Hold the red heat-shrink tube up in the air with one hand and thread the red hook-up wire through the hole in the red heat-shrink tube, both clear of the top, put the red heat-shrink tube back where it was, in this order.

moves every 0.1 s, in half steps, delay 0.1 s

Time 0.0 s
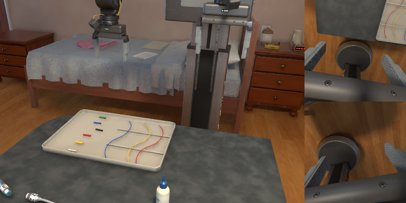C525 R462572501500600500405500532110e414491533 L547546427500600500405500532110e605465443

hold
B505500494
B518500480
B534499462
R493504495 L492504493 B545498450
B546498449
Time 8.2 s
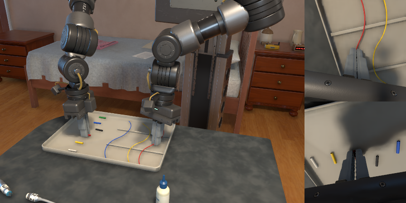C525 R451612428509600498522500598005e446509482 L506613418490599488423500563000e564513418

R501468502500502500500 L502448499481500511500
R502456506500508500500 L499428498473502514500
R502446513500516500500 L497420500469504512500e501446492
R504442519500524500500 L492420499467512508500e484438501
R504444524500530500500 L489432498465518502500
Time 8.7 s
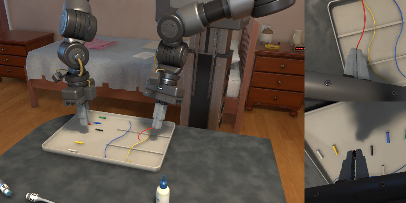C525 R451602430508600497530500596005e441501484 L505597417481593469424506565000e567505415

R506450525500534500500 L487452499469524495500
R506458523502532499500 L486470498475526488500
R504470517502524499500 L487484495481528484500
R504482512502514499500 L487492495483526483500
R502492506500506500500 L485492496482526481500
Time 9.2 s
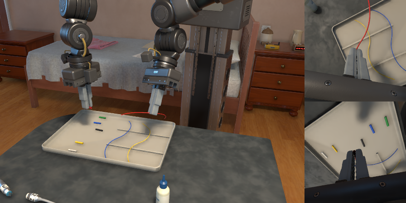C525 R452591435508600496552500585005e433493490 L502588417478586454441526576000e559495419

L485492496482526481500
L485492496483526483500
L486492498483528483500
L486492498483528483500
L486492498483526483500e470486523
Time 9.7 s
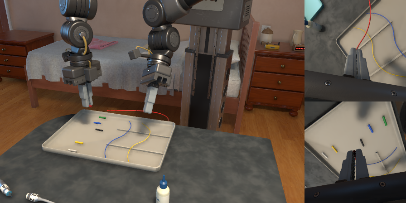C525 R453591435507600495554500584005e432492491 L498586416479581446466546582000e552493424

L485492496483526483500
L485492496482526481500
L486492498482526481500
L486492498483528483500
L486492498483528483500
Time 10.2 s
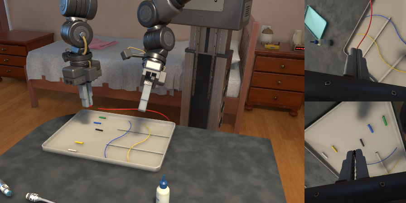C525 R453591436507600495554500584005e432493491 L495584415479576438494562578000e545490429

L485492496483526483500
L486492498483526483500
L485492496483526483500
L486494498483528483500
L486492498483528483500e495506503
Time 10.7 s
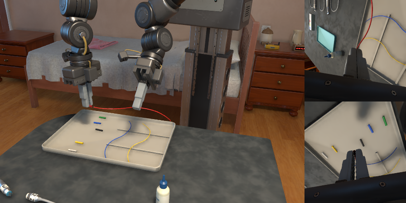C525 R453591436507600495554500584005e432493491 L491582414475570433522571567000e541489433

L486492498483526483500e498510501
L486492498483526483500
L487494495483526483500e498500504
L485492496483526483500e502510496
L486492498483526483500e509514491
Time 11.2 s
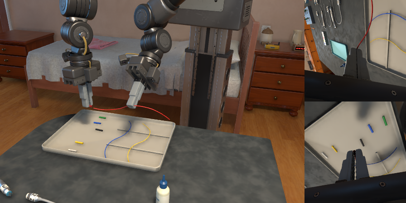C525 R453591436507600495554500584005e432492491 L487580413469564430547574547000e540490435

L486492498483528483500e509514489
L487492495483528483500e506506491
L486494498483526483500e508506494
L486492498483526483500e509506491
L486492498483528483500e513508484
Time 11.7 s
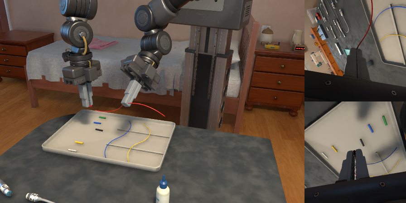C525 R453591435507600495554500584005e432492491 L483578412462559429567570523000e541492432

L487492495483528483500e517506483
L487492495483528483500e517504483
L486494498483526483500e517508486
L486490498483526483500e519506482
L486492498484524484500e519504485
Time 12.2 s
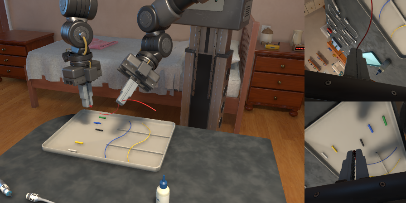C525 R453591435507600495554500584005e432493491 L480576411454556430580560495000e545494429

L489496498486522488500e509496489
L493496497491514491500e506490498
L497498500495508496500
hold
hold
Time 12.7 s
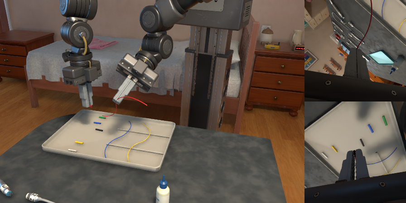C525 R453591435507600495554500584005e432493491 L478575411450554432583552479000e548493427

L500498500
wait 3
L498500501501500502500
L497500502505500507500
L495500503507498510500
L495498503508498511500
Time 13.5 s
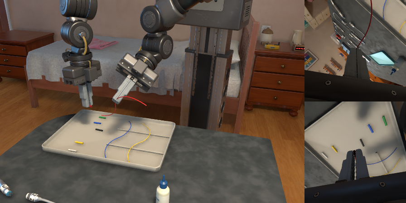C525 R453591436507600495554500584005e432493491 L477575411449553433582554480000e548493427

L493498505509498513500
L492498506510498515500
L492500506510498515500
L493500507509498513500
L495500506508500511500
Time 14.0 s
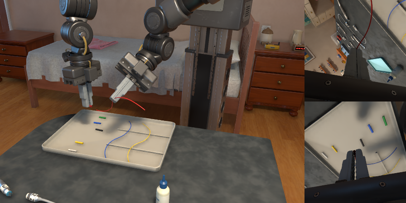C525 R453591436507600495554500584005e432493491 L475575412444552436575564486000e551494424

L495500503506500508500
hold
hold
hold
hold
L500502500500502503500
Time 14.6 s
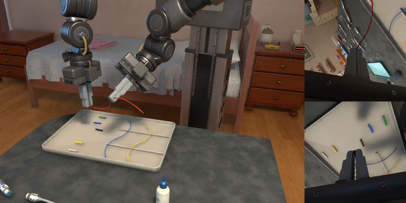C525 R453591436507600495554500584005e432493491 L474575413441552438572569489000e553494423

L499504498501502504500
L499504498502504503500
L497502500
L497500502
L493500505
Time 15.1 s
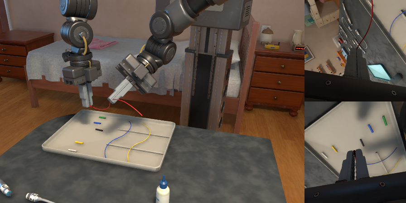C525 R453591435507600495554500584005e432492491 L474576412439551440570571489000e554493423

L492500506
L492500506
L492500506
L492498506
L489494505
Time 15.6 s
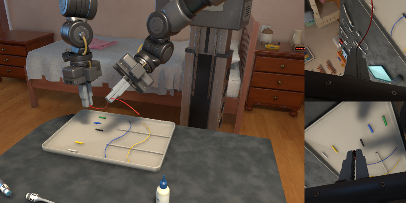C525 R453591435507600495554500584005e432493491 L472576414439551440570570488000e552494423

L486492505e487496506
L486492505e487494509
L486494508
L486496508
L489496505
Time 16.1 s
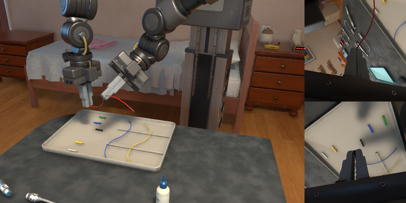C525 R453591436507600495554500584005e432493491 L468574415439551440570570488000e550494425

L493498505
hold
L498500501
hold
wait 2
L498500501501500502500
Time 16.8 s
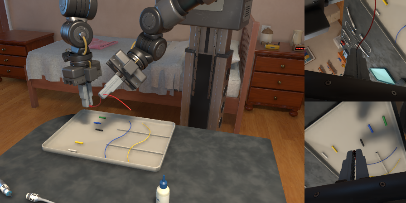C525 R453591435507600495554500584005e432492491 L467574416439551440570570488000e549494426

hold
L495500503
L493502507501500502500
L494506509506496508500
L497512509509492513500
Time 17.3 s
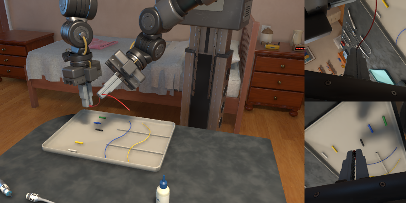C525 R453591436507600495554500584005e432492491 L466574417438551440569572489000e548495426

L500514507511492516500
L502514506510492515500
L503510505507494510500
hold
L500500503501500502500
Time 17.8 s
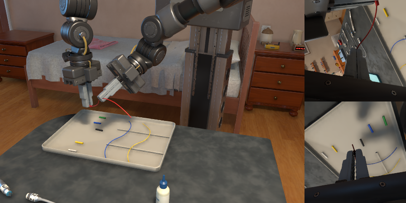C525 R453591435507600495554500584005e432493491 L466577418437548440561579500000e550500425

L500500500
hold
hold
hold
L501500502500498503500
L501504502502496506500
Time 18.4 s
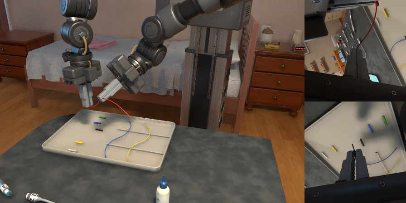C525 R453591435507600495554500584005e432492491 L466577418436548440561580500000e550500425

L503512505508494511500
L503518505513490518500
L502522510516488523500e503524500
L502524513516486526500e496526505
L500522514516488526500e499526506
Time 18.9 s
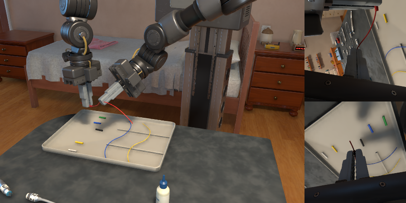C525 R453591435507600495554500584005e432492491 L466581419435545439551586510000e551505425

L499520513515488521500e498524504
L499512506510492515500e498514504
L499506506506496508500
hold
hold
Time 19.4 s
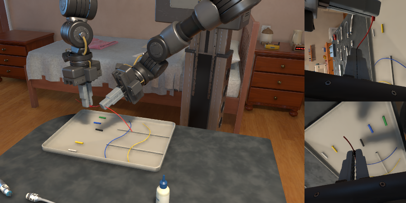C525 R453591435507600495554500584005e432493491 L466585422433541438535591523000e550510426

L500500500
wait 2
R499502498500498500500 L502502499500498500500
R499506498500496500500 L502506499502496499500
R498516494500492500500 L502516496508492497500
R499524491500488500500 L501524494513488494500
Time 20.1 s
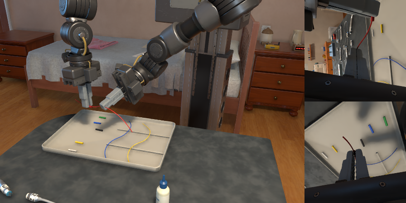C525 R452591435508600496553500585005e432493491 L466586422434542437535591524000e551511426

R498530487500484500500 L503534493516484491500
R498532487500480500500 L504536492516480491500
R497534485500480500500 L504538492516480491500
R497534485498480501500 L503536493519480492500
R497534485498480501500 L503538493520480493500
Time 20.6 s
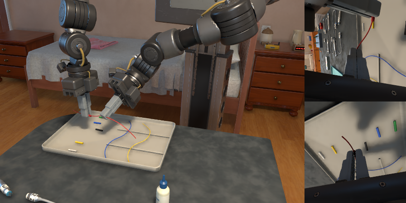C525 R452599432508600497540500592005e437498487 L467593420446554435536584540000e554525428

R497534485500480500500 L505538494518480495500
R498532487500482500500 L505536494515482494500
R499532488500484500500 L504534495515484494500
R497526492498490501500 L500528497512490496500e490514517
R499524496500494500500 L500524500506494498500e491506511
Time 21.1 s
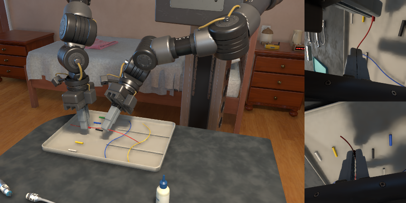C525 R451607428509600498524500597005e443504484 L468603418460566437532575558000e553535433

R499520498 L500518500
R500518500 L501516502
R500516500 L500512500
R500510500 L500510500
R500506500
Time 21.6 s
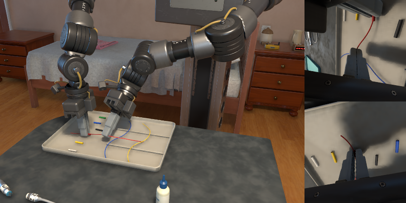C525 R451612428509600498522500598005e446509482 L468608418462568438531573561000e552537435

hold
L501500502
hold
hold
R500500500500500500511
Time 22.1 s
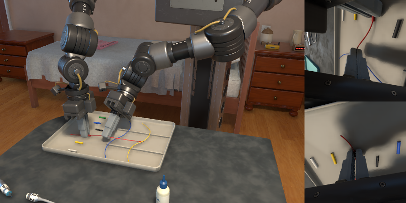C525 R451613428509600498522500598005e446509482 L468609418462568438531573561000e552537435

hold
hold
hold
R501494502
R501484502
